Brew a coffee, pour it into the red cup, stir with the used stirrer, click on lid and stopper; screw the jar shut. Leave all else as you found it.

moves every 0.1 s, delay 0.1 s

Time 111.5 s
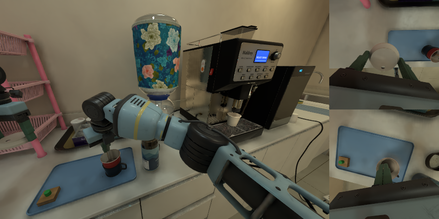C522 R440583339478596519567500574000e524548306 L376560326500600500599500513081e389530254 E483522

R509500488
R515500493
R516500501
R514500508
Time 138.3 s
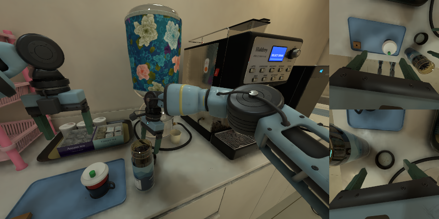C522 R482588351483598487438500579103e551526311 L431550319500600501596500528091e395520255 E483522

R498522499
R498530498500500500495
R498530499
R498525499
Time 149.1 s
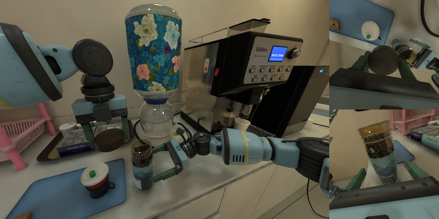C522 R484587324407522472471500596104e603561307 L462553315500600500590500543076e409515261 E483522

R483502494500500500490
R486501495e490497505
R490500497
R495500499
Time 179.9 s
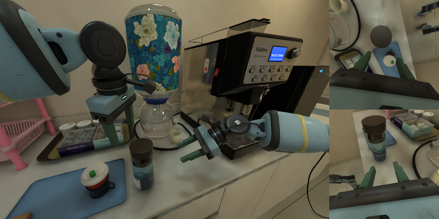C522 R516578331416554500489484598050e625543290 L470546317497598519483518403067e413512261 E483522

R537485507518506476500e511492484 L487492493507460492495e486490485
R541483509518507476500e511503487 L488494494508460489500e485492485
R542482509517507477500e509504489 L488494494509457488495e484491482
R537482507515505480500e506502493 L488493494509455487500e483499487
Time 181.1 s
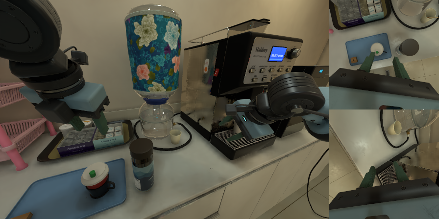C522 R557560338483580557478440577050e633540278 L455539309489590542599514494049e397507246 E483522

hold
L500500500
hold
hold
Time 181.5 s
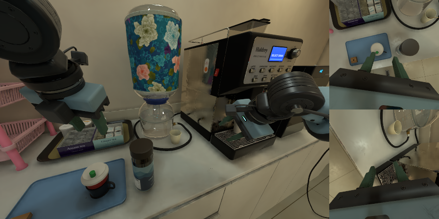C522 R557560338483580557478440577050e633540278 L455539309489590542599514494049e397507246 E483522

hold
hold
hold
B500499500
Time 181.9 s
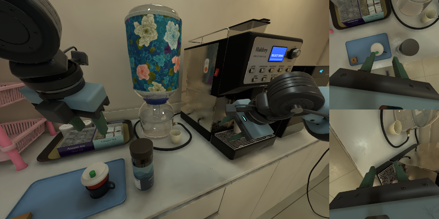C522 R557560338483580557478440577050e633540278 L455539309489590542599514494049e397507246 E483522

B499497500
B499494500
B499491501
B498488501
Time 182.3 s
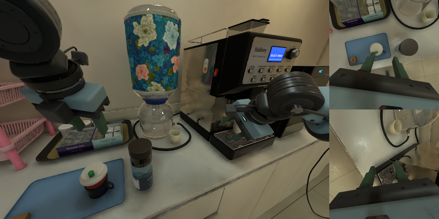C522 R557560338483580557478440577050e633540278 L455539309490590542599514494049e397507246 E483522

B497485501
B497482501
R501500500 B497480501
B496478501
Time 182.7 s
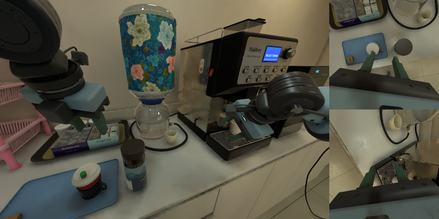C522 R557560338483580557478440577050e633540278 L455539309490590542599514494049e397507246 E483522

B495475502
B495473502
B495471502
B495469502
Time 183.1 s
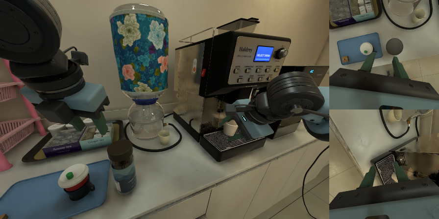C522 R557560338483580557478440577050e632540278 L455539309490590542599514494049e395507246 E483522

B495468502
B494466502
R500500500 B494465502
B494463503
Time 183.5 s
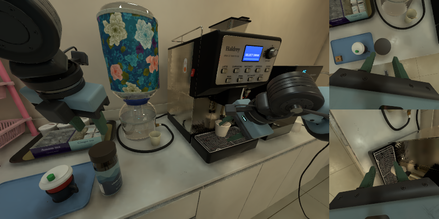C522 R557560338483580557478440577050e633540278 L455539309490590542599514494049e397507246 E483522

B494462503
B493461503
B493461502
B493461502
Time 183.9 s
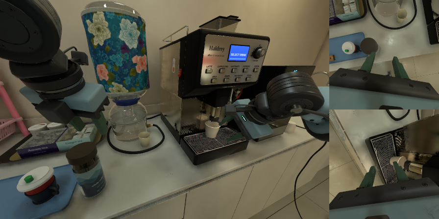C522 R557560338483580557478441577050e631540278 L455539309490590542599514494049e395507246 E483522

B493460502
B493460503
B493460503
B493461503
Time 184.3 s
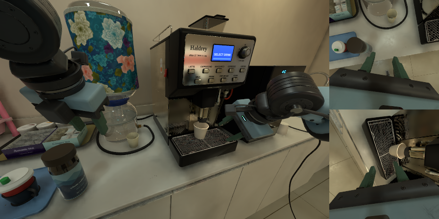C522 R557560338483580557478441577050e631540278 L455539309489590542599514494049e395507246 E483522

B494461502
B494462502
B494463502
B494465503
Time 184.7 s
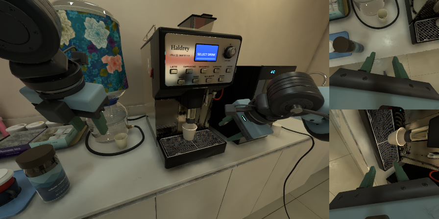C522 R557560338483580557478441577050e633540278 L455539309489590542599514494049e397507246 E483522

B494466503
B494467502
B494469502
B495471502
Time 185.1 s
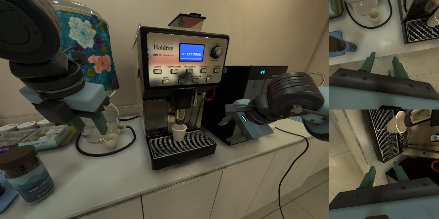C522 R557560338483580557478440577050e632540278 L455539309489590542599514494049e395507246 E483522

B496473502
B496475501
B496477501
B496479501
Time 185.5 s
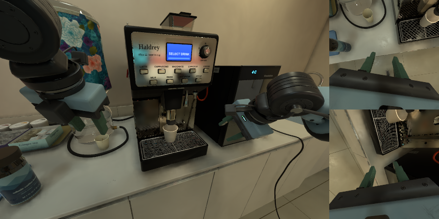C522 R557560338483580557478441577050e632540278 L455539309489590542599514494049e396507246 E483522

B497482501
B497485501
B498488501
B498490501
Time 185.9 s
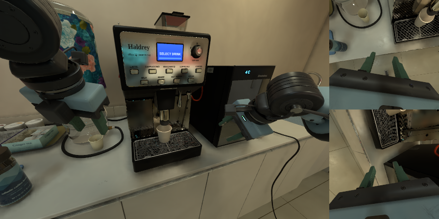C522 R557560338483580557478440577050e633540278 L455539309489590542599514494049e397507246 E483522

B499493501
B499496500
hold
hold
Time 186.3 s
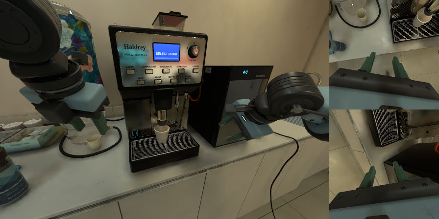C522 R557560338483580557478440577050e633540278 L455539309489590542599514494049e397507246 E483522

hold
hold
hold
hold
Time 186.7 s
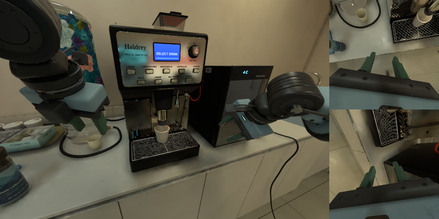C522 R557560338483580557478440577050e633540278 L455539309489590542599514494049e397507246 E483522

hold
hold
hold
hold
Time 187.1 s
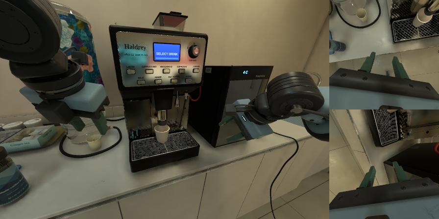C522 R557560338483580557478440577050e633540278 L455539309489590542599514494049e397507246 E483522

hold
hold
hold
hold
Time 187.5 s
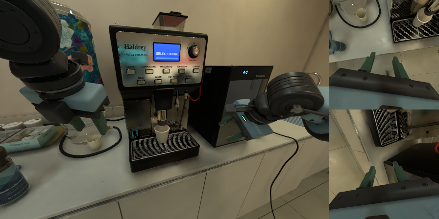C522 R557560338483580557478440577050e633540278 L455539309489590542599514494049e397507246 E483522

hold
hold
hold
hold
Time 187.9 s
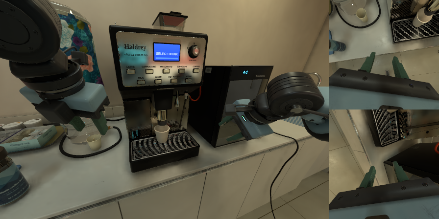C522 R557560338483580557478440577050e633540278 L455539309489590542599514494049e397507246 E483522

hold
hold
hold
hold
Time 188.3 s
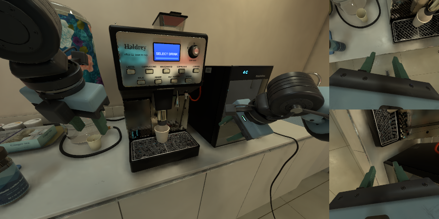C522 R557560338483580557478440577050e633540278 L455539309489590542599514494049e397507246 E483522

hold
hold
hold
hold
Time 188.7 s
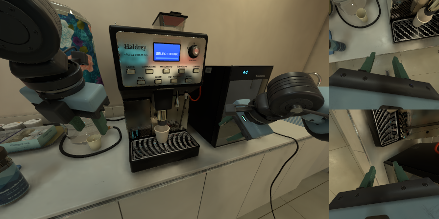C522 R557560338483580557478440577050e633540278 L455539309489590542599514494049e397507246 E483522

hold
hold
hold
hold
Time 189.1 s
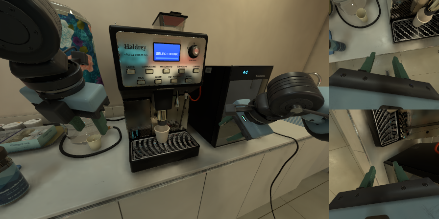C522 R557560338483580557478440577050e633540278 L455539309489590542599514494049e397507246 E483522

hold
hold
hold
hold
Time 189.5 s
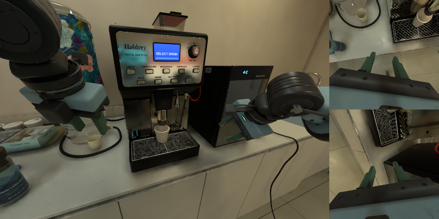C522 R557560338483580557478440577050e633540278 L455539309489590542599514494049e397507246 E483522

hold
hold
hold
hold
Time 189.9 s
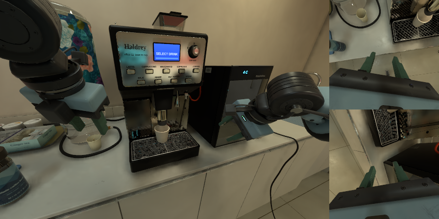C522 R557560338483580557478440577050e633540278 L455539309489590542599514494049e397507246 E483522

hold
hold
hold
hold
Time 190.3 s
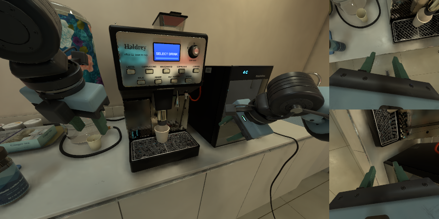C522 R557560338483580557478440577050e633540278 L455539309489590542599514494049e397507246 E483522

hold
hold
hold
hold
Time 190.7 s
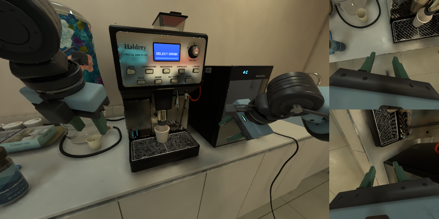C522 R557560338483580557478440577050e633540278 L455539309489590542599514494049e397507246 E483522

hold
hold
hold
hold
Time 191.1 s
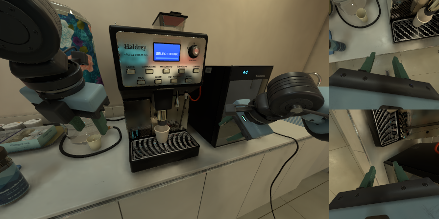C522 R557560338483580557478440577050e633540278 L455539309489590542599514494049e397507246 E483522

hold
hold
hold
hold
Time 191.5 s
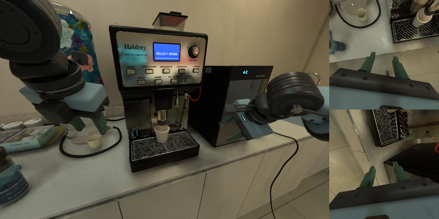C522 R557560338483580557478440577050e633540278 L455539309489590542599514494049e397507246 E483522

hold
hold
hold
hold
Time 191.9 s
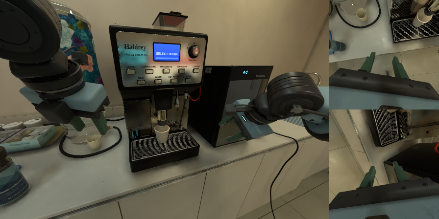C522 R557560338483580557478440577050e633540278 L455539309489590542599514494049e397507246 E483522

hold
hold
hold
hold
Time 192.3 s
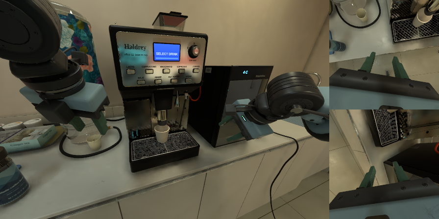C522 R557560338483580557478440577050e633540278 L455539309489590542599514494049e397507246 E483522

hold
hold
hold
hold
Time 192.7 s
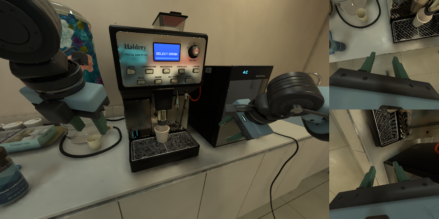C522 R557560338483580557478440577050e633540278 L455539309489590542599514494049e397507246 E483522

hold
hold
hold
hold
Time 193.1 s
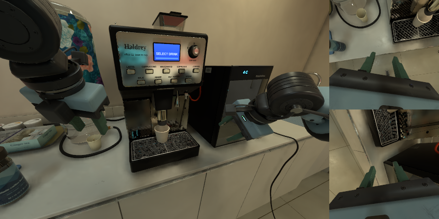C522 R557560338483580557478440577050e633540278 L455539309489590542599514494049e397507246 E483522

hold
hold
hold
hold
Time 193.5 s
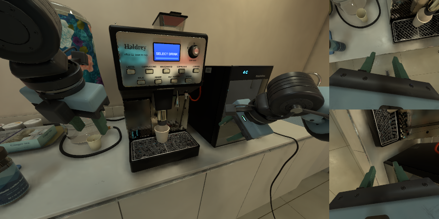C522 R557560338483580557478440577050e633540278 L455539309489590542599514494049e397507246 E483522

hold
hold
hold
hold
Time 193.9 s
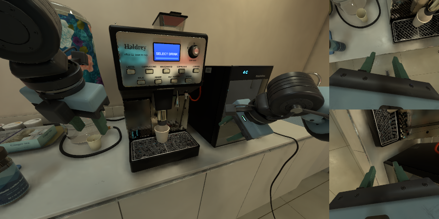C522 R557560338483580557478440577050e633540278 L455539309489590542599514494049e397507246 E483522

hold
hold
hold
hold
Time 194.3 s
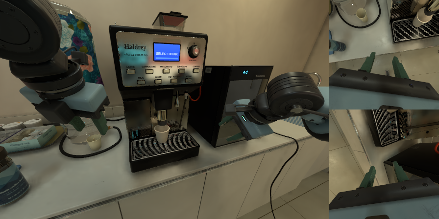C522 R557560338483580557478440577050e633540278 L455539309489590542599514494049e397507246 E483522

hold
hold
hold
hold
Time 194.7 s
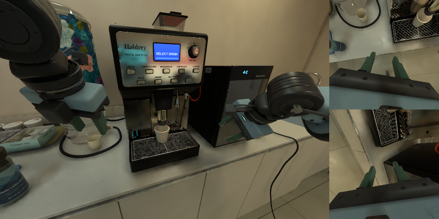C522 R557560338483580557478440577050e633540278 L455539309489590542599514494049e397507246 E483522

hold
hold
hold
hold
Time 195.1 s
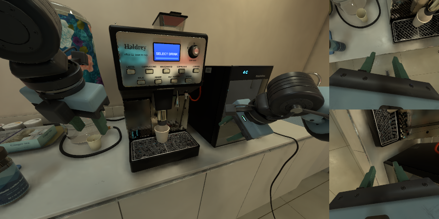C522 R557560338483580557478440577050e633540278 L455539309489590542599514494049e397507246 E483522

hold
hold
hold
hold
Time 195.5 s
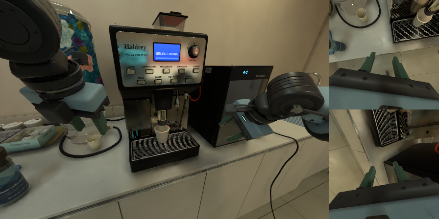C522 R557560338483580557478440577050e633540278 L455539309489590542599514494049e397507246 E483522

hold
hold
hold
hold
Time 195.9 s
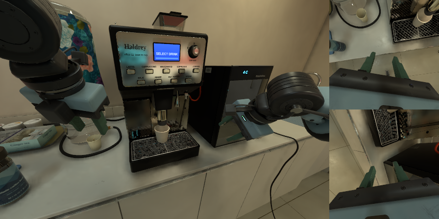C522 R557560338483580557478440577050e633540278 L455539309489590542599514494049e397507246 E483522

hold
hold
hold
hold
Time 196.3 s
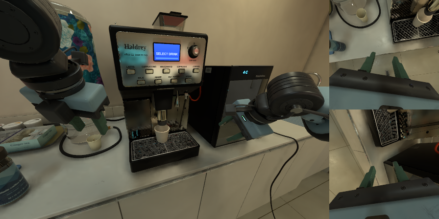C522 R557560338483580557478440577050e633540278 L455539309489590542599514494049e397507246 E483522

hold
hold
hold
hold
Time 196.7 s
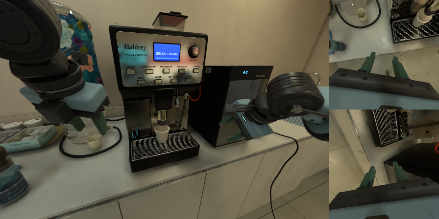C522 R557560338483580557478440577050e633540278 L455539309489590542599514494049e397507246 E483522

hold
hold
hold
hold
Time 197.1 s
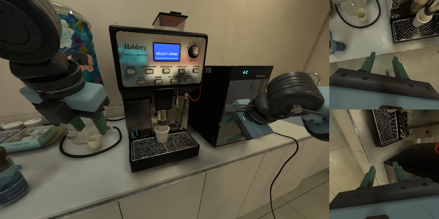C522 R557560338483580557478440577050e633540278 L455539309489590542599514494049e397507246 E483522

hold
hold
hold
hold
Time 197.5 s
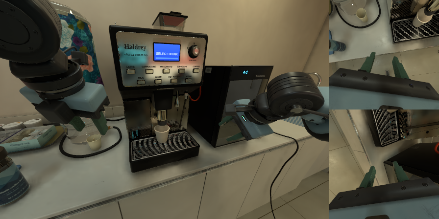C522 R557560338483580557478440577050e633540278 L455539309489590542599514494049e397507246 E483522

hold
hold
hold
hold
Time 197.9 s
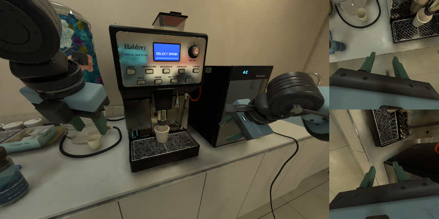C522 R557560338483580557478440577050e633540278 L455539309489590542599514494049e397507246 E483522

hold
hold
hold
hold
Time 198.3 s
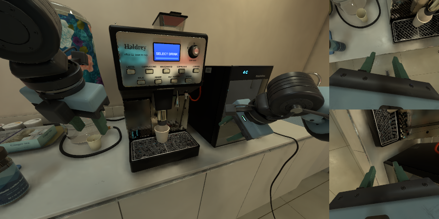C522 R557560338483580557478440577050e633540278 L455539309489590542599514494049e397507246 E483522

hold
hold
hold
hold
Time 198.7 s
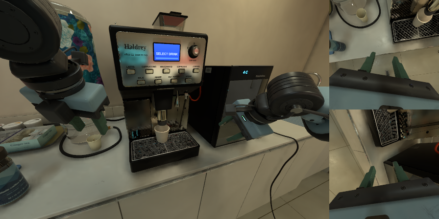C522 R557560338483580557478440577050e633540278 L455539309489590542599514494049e397507246 E483522

hold
hold
R498508507 L499508504502491496500
R496516515 L498517508504482492500
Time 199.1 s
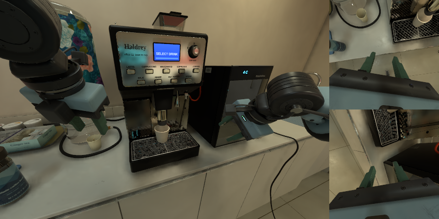C522 R557560338483580557478440577050e633540278 L455539310489590542599514495049e397507246 E483522

R494525523500499500500 L497527512506473488500
R493530528501498500500 L497532514508467485500
R492533531 L498535516509463483500e499510507
R492534532501499500500 L499536516509462482500e501510509
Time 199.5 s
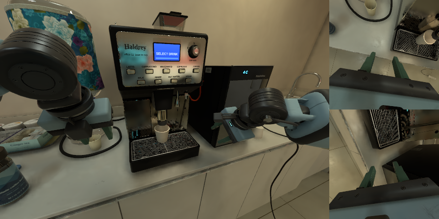C522 R554573350482580557477440577050e630542283 L454553316487587547589489544049e396512249 E483522

R492533531 L501536517509462481500e502513512
R493530528501499500500 L502537518510462480500e503516514
R494523521 L503538518511463480500e504519515
R496515515500499501500 L504537518511464479500e505521516
